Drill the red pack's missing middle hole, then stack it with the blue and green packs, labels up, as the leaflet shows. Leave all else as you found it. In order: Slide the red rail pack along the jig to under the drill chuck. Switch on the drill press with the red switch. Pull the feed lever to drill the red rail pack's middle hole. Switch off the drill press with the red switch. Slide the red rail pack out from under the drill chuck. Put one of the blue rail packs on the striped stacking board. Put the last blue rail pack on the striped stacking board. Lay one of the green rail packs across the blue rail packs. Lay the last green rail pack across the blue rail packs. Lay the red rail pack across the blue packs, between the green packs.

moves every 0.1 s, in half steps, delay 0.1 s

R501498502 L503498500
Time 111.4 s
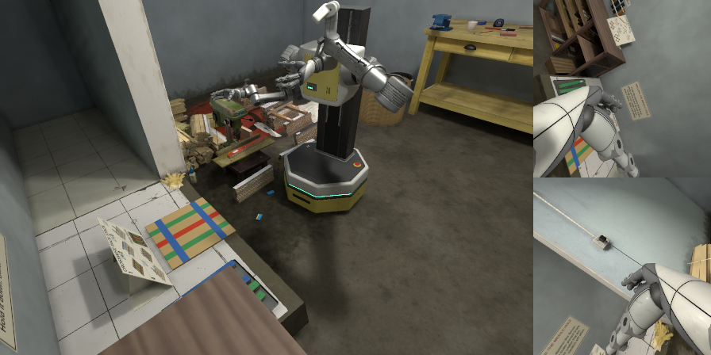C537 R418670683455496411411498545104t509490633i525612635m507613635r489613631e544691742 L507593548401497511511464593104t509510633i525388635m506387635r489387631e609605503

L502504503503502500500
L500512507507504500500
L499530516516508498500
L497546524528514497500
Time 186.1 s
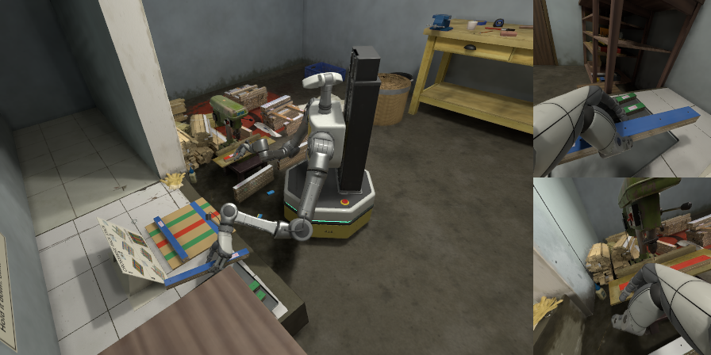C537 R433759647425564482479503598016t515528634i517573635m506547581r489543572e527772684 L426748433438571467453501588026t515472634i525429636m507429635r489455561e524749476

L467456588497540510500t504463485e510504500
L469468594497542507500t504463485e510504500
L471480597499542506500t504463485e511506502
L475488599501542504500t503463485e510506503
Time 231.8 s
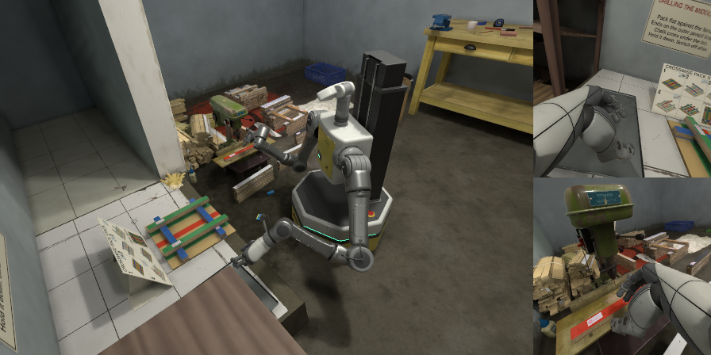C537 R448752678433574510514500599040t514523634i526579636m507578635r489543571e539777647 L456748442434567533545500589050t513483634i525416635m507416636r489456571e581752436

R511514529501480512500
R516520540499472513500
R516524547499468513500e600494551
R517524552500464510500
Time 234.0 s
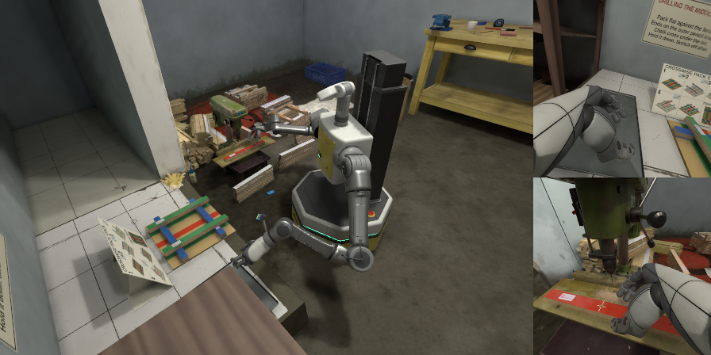C537 R458768709453580463437499577040t514523634i526579636m507578635r489543571e584747697 L456748442434567533545500589050t513483634i525416635m507416636r489456571e580752436

R489520515
R489530515
R493534510
R498530504
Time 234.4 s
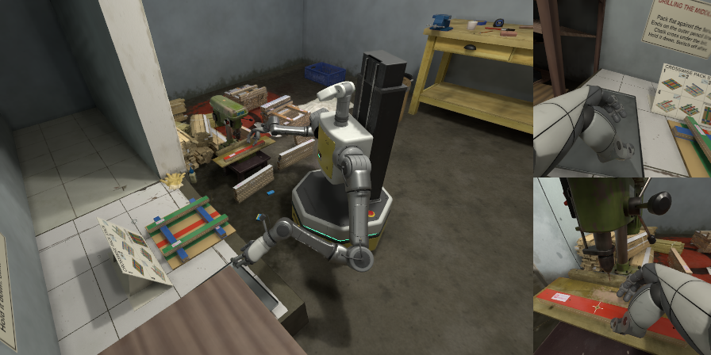C537 R455773712453580462436499577040t514523634i526579636m507578635r489543571e582747696 L456748442434567533545500589050t513483634i525416635m507416636r489456571e580752436

R500524500
R502522499
R502520499
R500516500
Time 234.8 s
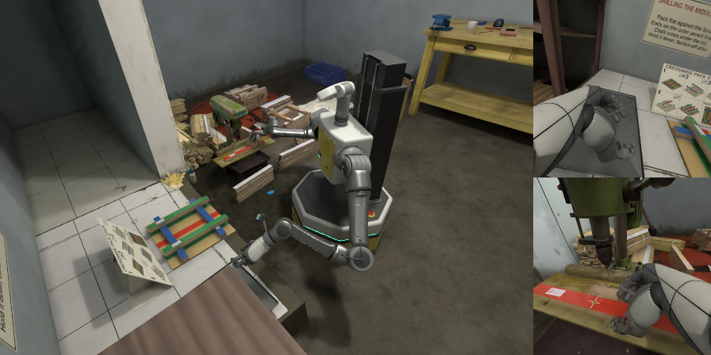C537 R455778712453580462436499577040t514523634i526579636m507578635r489543571e581750694 L456748442434567533545500589050t513483634i525416635m507416636r489456571e580752436

hold
hold
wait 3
R503498500
hold
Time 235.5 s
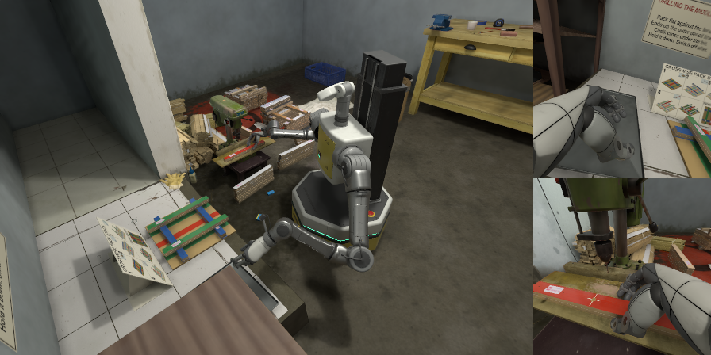C537 R455780712453580462437499577040t514523634i526579636m507578635r489543571e581751693 L456748442434567533545500589050t513483634i525416635m507416636r489456571e581752436

hold
hold
Rt501503500i500495500m500497501
Rt501507500i500492499m500494500
Rt502510500i500489499m500491500
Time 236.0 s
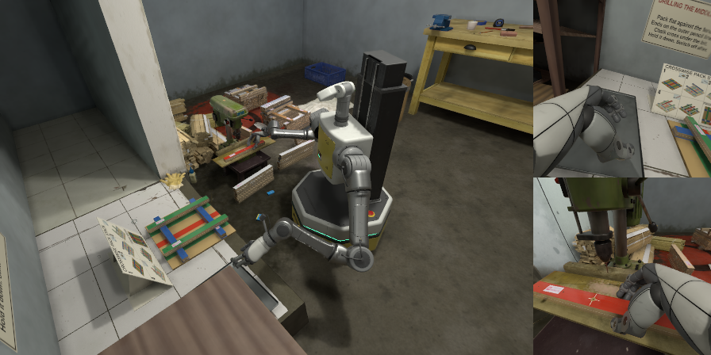C537 R455780712453580462437499577036t514524634i526576636m507577635r489543571e582751693 L456748442434567533545500589050t513483634i525416635m507416636r489456571e580752436

Rt502511500i500494500m500490500
Rt500506498i499497499m500498499
Rt502520494i498491497m499493496r500500498
Rt503533487i498484494m499487493r500500497
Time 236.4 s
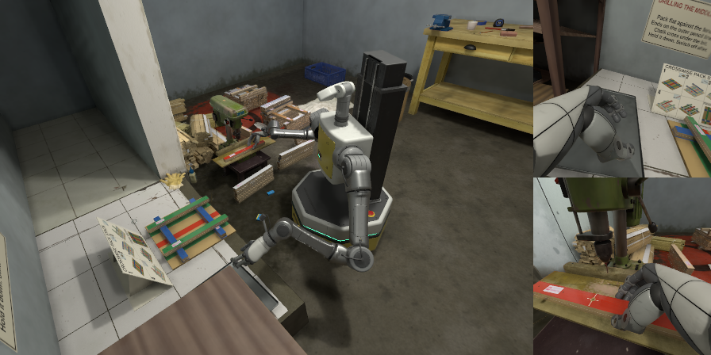C537 R455780712453580462437499577029t515527635i526572636m507572636r489543571e582751693 L456748442434567533545500589050t513483634i525416635m507416636r489456571e580752436

Rt504535486i498482494m499484493r500500497
R500490500t504536486i498480494m499483493r500500497
R500480500t504535486r500500497
R499462488t504535486r500500497
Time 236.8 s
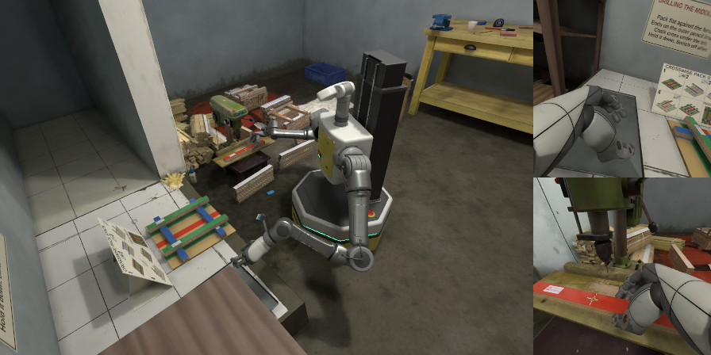C537 R455779712453580462437499577026t515529634i526572635m507572635r489543567e582751693 L456748442434567533545500589050t513483634i525416635m507416636r489456571e580752436

R496446471498500504500t504535486r500501497
R492434444496500508500t504536485r500501497
R490436421493500510500t504536486r500501497
R486442404491500511500t504536486r500501497
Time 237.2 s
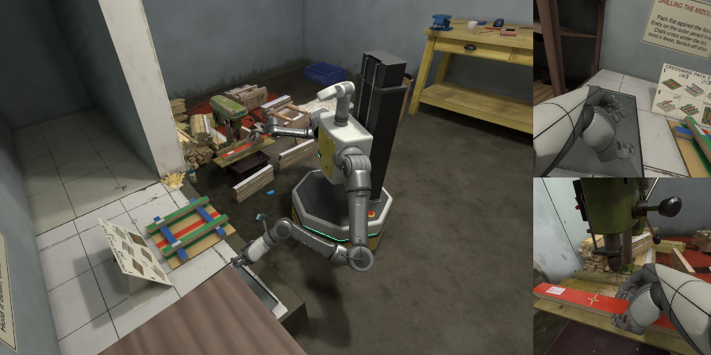C537 R454769704451578462437499578026t515528634i526571636m506571635r489545563e581751694 L456748442434567533545500589050t513483634i525416635m507416636r489456571e581752436

R484448396490500510500t504536486i497482494e477532472
R483456394490498510500t504537485m500485494r500501498e471534469
R482464392491498509500t504537485e466538463
R481472391494498509500t504537485r500501499e459542456
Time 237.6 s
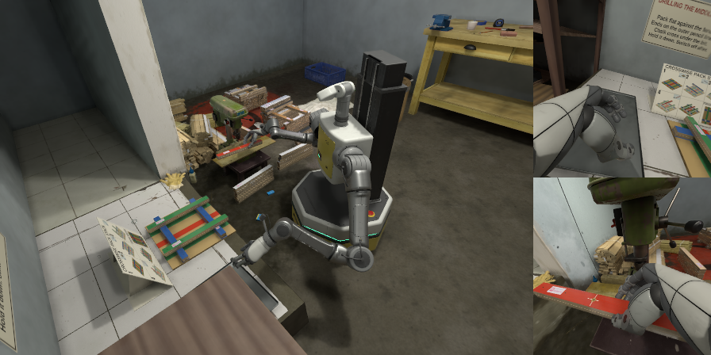C537 R451759683446573457437499578026t515528634i525571635m507571635r489546561e577757688 L456748442434567533545500589050t513483634i525416635m507416636r489456571e580752436

R480474389494500509500t504537485e454542452
R480478389493500507500t504537485
R479480387495498506500t504537485
R479482387495498506500t504537485
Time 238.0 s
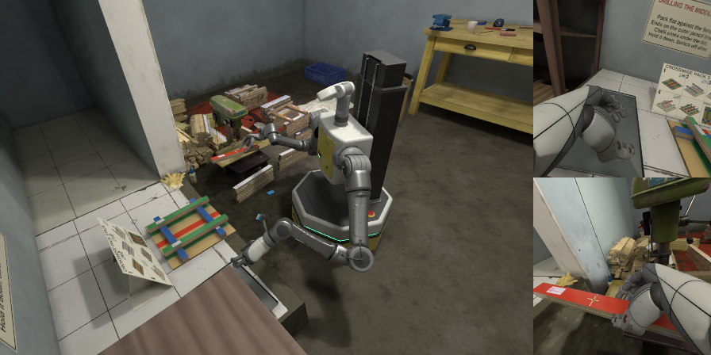C537 R446755660442568455438499578026t515528634i525571635m507571635r489547561e567766678 L456748442434567533545500589050t513483634i525416635m507416636r489456571e580752436

R477486389t503537485
R474490388t503537485e438528434
R471492388497498502500t503537485e436524435
R470494389t503537485e437522429
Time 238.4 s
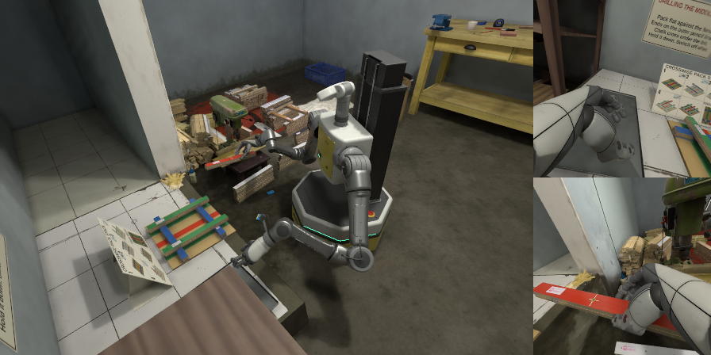C537 R441753637441567454437498578026t515528634i525571635m507571635r489547561e555773664 L456748442434567533545500589050t513483634i525416635m507416636r489456571e580752436

R470498389t503537485e438518424
R468496390t503537485e443512423
R468498390t503537485e444508422
R464498391497498502500t503537485e445502423
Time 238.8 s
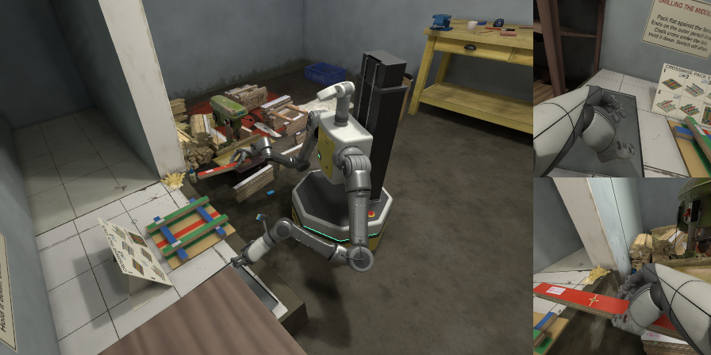C537 R434752614441566454437499578026t515528634i525571635m507571635r489547561e542777649 L456748442434567533545500589050t513483634i525416635m507416636r489456571e581752436

R462498392t503537485e445498423
R459496391t503537485e438488444
R459496394t503537485e433480457
R456498397t503537485e425472467
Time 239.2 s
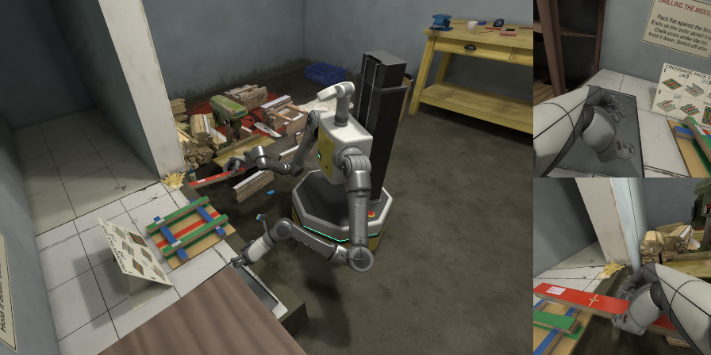C537 R426752591441566453437499577026t515528634i525571635m507571635r489547561e530777634 L456748442434567533545500589050t513483634i525416635m507416636r489456571e581752436

R456498397500498500500t503537485e422466470
R453498396502498499500t503537485e414456473
R451500400500500497500t503537485e418454460
R449502401502500496500t503537485e420448457
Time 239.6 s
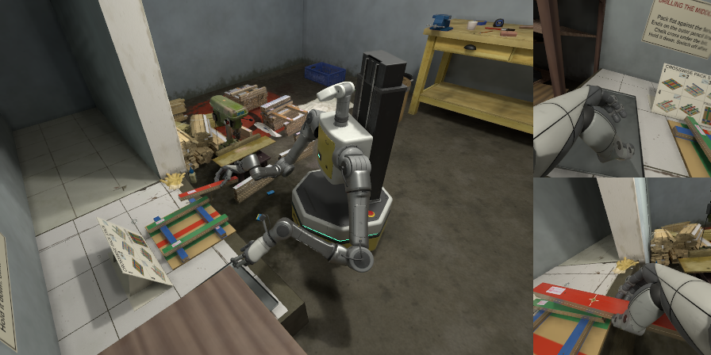C537 R416753570442567454437498577026t515528634i525571635m507571635r489547561e513770628 L456748442434567533545500589050t513483634i525416635m507416636r489456571e581752436

R446502401502498496500t503537485e419440455
R445502402504498495500t503537485e419432452
R443506403504498492500t503537485e422426445
R443508403504500492500t503537485e434428429
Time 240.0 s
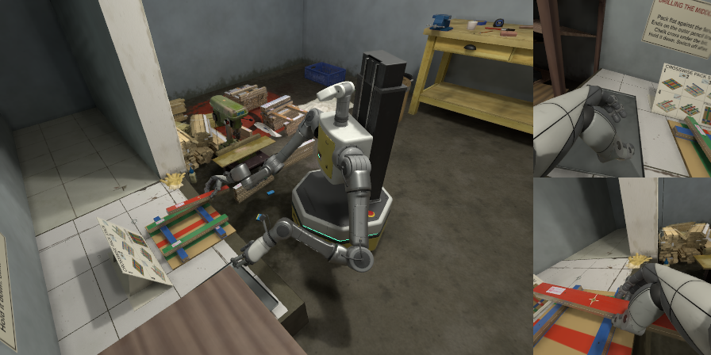C537 R405755549445571456437498577026t515528634i525571635m507571635r489547561e497758618 L456748442434567533545500589050t513483634i525416635m507416636r489456571e581752436

R441510404506500491500t503537485e450430410
R448520414506500491500t503537485e470440406
R457530433504498492500t503537485
R471536457503498493500t503537485
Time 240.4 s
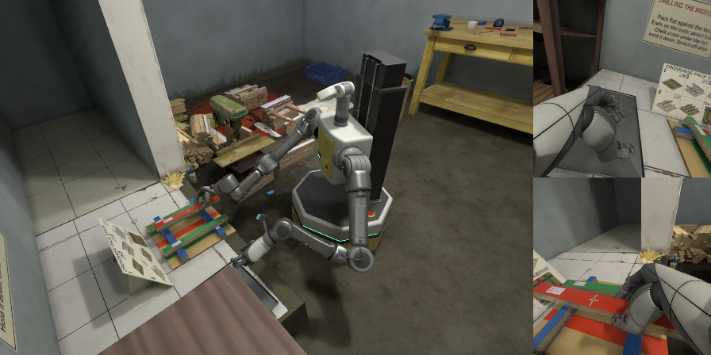C537 R393759530449576460437499577026t515528634i525571635m507571635r489547561e486744601 L456748442434567533545500589050t513483634i525416635m507416636r489456571e581752436

R488532479t503537485
R499520496t503537485m499486495
R502510503t503537485
Rt503537485
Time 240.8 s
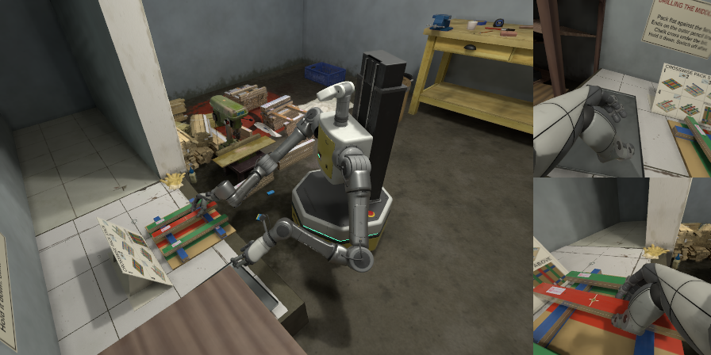C537 R391765526451578461436499577026t515528634i525571635m507571635r489547561e486740593 L456748442434567533545500589050t513483634i525416635m507416636r489456571e581752436

Rt503537485
Rt503537485
Rt503537485
Rt503537485
Rt503537485
Rt503537485
R500496503500502503500t503537485
Rt503537485
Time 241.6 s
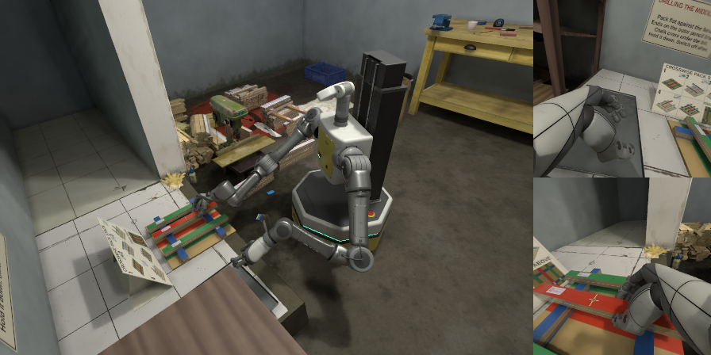C537 R391765526452578460436499577026t515528634i525571636m507571635r489547561e486741594 L456748442434567533545500589050t513483634i525416635m507416636r489456571e581752436

Rt503537485
Rt503537485
Rt503537485
Rt503537485
R501504502500498500500t502537485
R503512500t502537485
R506522501499496498500t502537485
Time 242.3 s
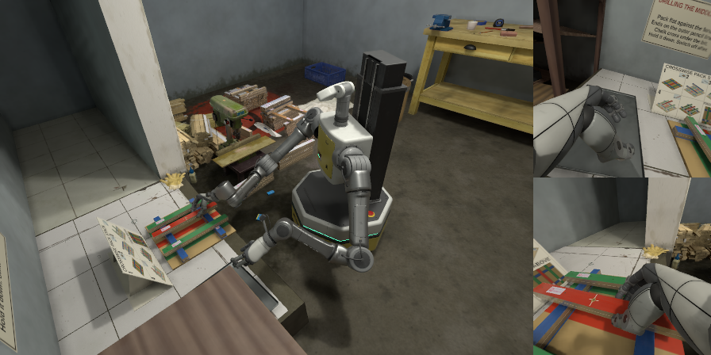C537 R391765526451578461436499577026t515528634i525571636m507571635r489547561e486741594 L456748442434567533545500589050t513483634i525416635m507416636r489456571e581752436

R504522499t502537485
R503518500t502537485
R503510500t502537485
Rt502537485
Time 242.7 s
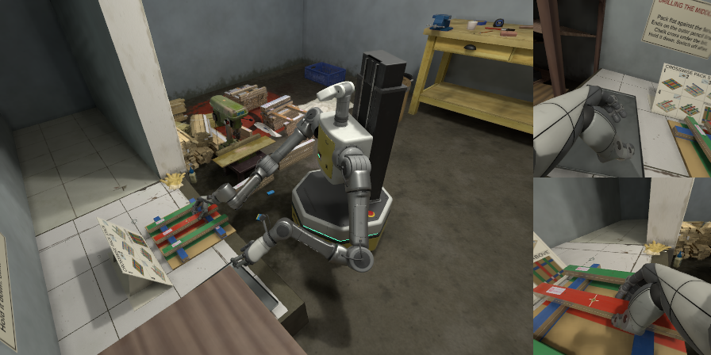C537 R391771526453579460435500576026t515528634i525571636m507571635r489547561e487742594 L456748442434567533545500589050t513483634i525416635m507416636r489456571e581752436

Rt502537485
R501498502500498500500t502536485m499485494
Rt502536485
Rt502536485
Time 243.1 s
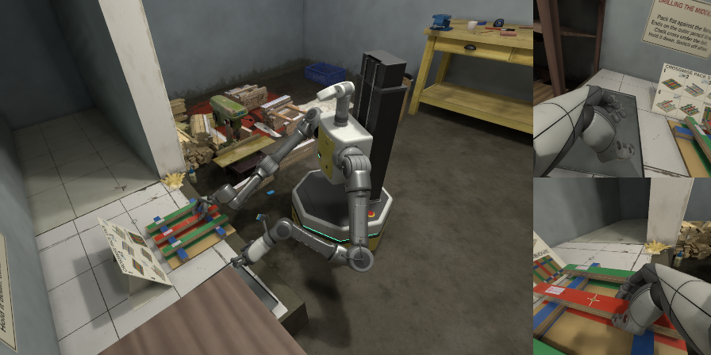C537 R392771526453578460435499576026t515529634i526571636m507571635r489547561e488743594 L456748442434567533545500589050t513483634i525416635m507416636r489456571e581752436

R500498500500500500500t501528491i498486496m499489496
Rt500510498i499495499m500496499
Rt500499500i500501500m501500500
R501498502m500501500
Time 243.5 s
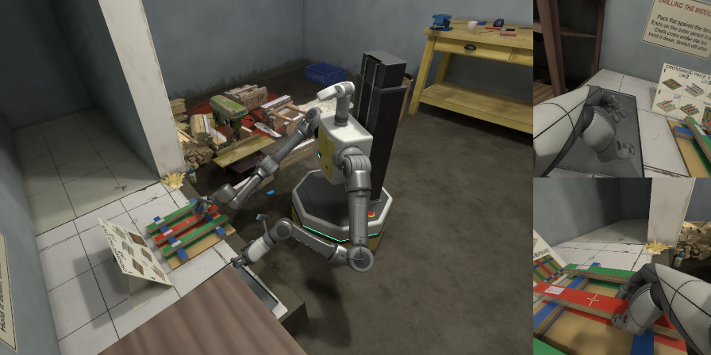C537 R391771526453579460434499575028t515528634i525572636m507572635r489547560e488742594 L456748442434567533545500589050t513483634i525416635m507416636r489456571e581752436

Ri500501500
Rt500500499i500501500m500501500
Rt500498500i500503500m500503500
Rt499494500i500506500m500507500r500498503
Rt499492500i500508500m500509500r500498504
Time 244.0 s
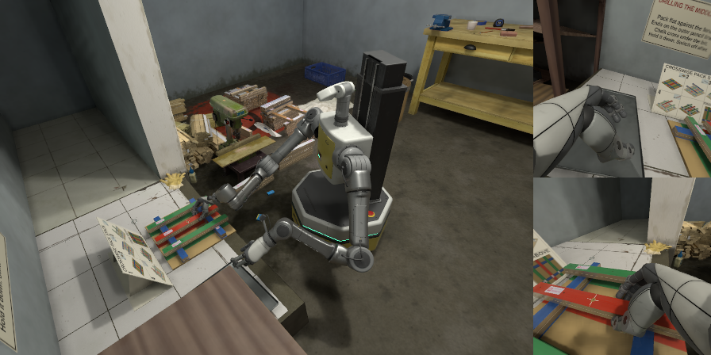C537 R391771526453579460434499575034t514525634i526575636m507575636r489547560e488743594 L456748442434567533545500589050t513483634i525416635m507416636r489456571e581752436

Rt499491500i500510500m500510500r500497509
Rt499491500i500510500m500510500
Rt499491500i500511500m500511500r500499506
Rt499492500
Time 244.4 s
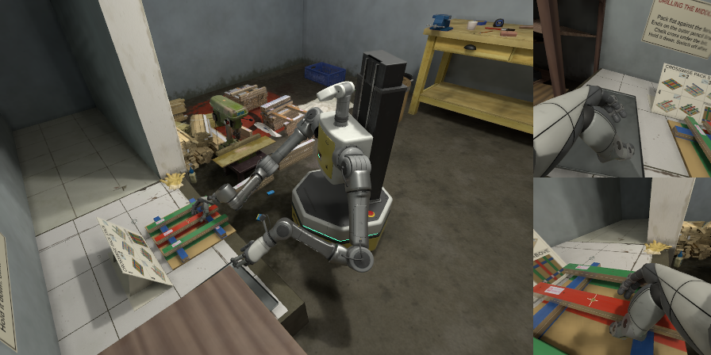C537 R391771526453579460434499575057t513514634i526587636m507587636r489543569e488743594 L456748442434567533545500589050t513483634i525416635m507416636r489456571e581752436

hold
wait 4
R500496500
hold
R501494502
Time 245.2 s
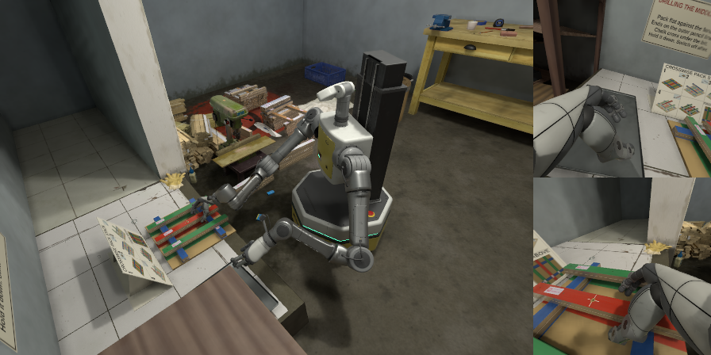C537 R391771526453579460434499575069t512508634i526593636m507593636r489543571e488742594 L456748442434567533545500589050t513483634i525416635m507416636r489456571e581752436

R501488502
R501478502
R505462504
R514446510e489494513
